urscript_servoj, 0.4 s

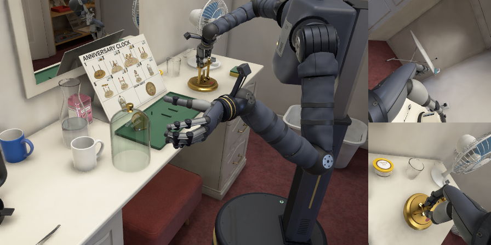R joints 54 74 -77 120 41 -99 127, 412 -431 134, 0 0 -100, 19 -98 0, 7, tips 12 36 124, 24 56 125, 7 59 126, -10 43 56, -22 42 51. L joints -10 25 33 130 -20 -53 138, 446 562 390, 97 20 12, 19 -98 10, 96, tips 15 12 123, 21 -106 124, 4 -106 125, -13 -107 122, -28 -104 102. Torso joints 735. Camera 372 1229 762, 5 -86 -51, -99 -9 5
servoj([0.9361, 1.2981, -1.3384, 2.0971, 0.7148, -1.7204, 2.2211]) # right
rq_move(236) # right
set_thumb([0.012, 0.036, 0.124]) # right
set_index([0.024, 0.056, 0.125]) # right
set_middle([0.007, 0.059, 0.126]) # right
set_ring([-0.010, 0.043, 0.056]) # right
set_little([-0.022, 0.042, 0.051]) # right
servoj([-0.1761, 0.4328, 0.5799, 2.2769, -0.3436, -0.9243, 2.4040]) # left
rq_move(0) # left
set_thumb([0.015, 0.012, 0.123]) # left
set_index([0.021, -0.106, 0.124]) # left
set_middle([0.004, -0.106, 0.125]) # left
set_ring([-0.013, -0.107, 0.122]) # left
set_little([-0.028, -0.104, 0.102]) # left
set_torso([0.735])

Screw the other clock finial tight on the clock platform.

servoj([0.9375, 1.2393, -1.3041, 2.0382, 0.7896, -1.8328, 2.3615]) # right
rq_move(255) # right
set_thumb([0.022, 0.061, 0.114]) # right
set_index([0.022, 0.048, 0.121]) # right
set_middle([0.006, 0.044, 0.118]) # right
set_ring([-0.010, 0.042, 0.056]) # right
set_little([-0.021, 0.042, 0.051]) # right
